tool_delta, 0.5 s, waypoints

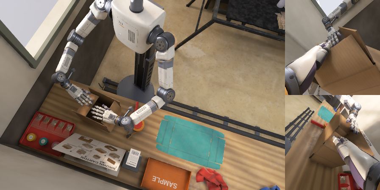R -367 1260 493, 10 99 -7, 83 -12 -55, 33, tips 55 104 75, 27 144 95, 5 159 94, -18 145 96, -39 118 90. L -179 1233 346, -39 90 19, 82 44 -37, 28, tips 53 -105 74, 26 -143 97, 5 -153 102, -18 -145 97, -40 -123 85. Base. Camera 2241, 6 92 38, 100 -6 0

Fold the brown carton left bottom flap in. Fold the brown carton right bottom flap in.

R498486492527501501484t502500500i500496505m499491511r500499502l499504496 L501494570500500501501t502502502i500500500m500500500r500501501l500499499 B500501500
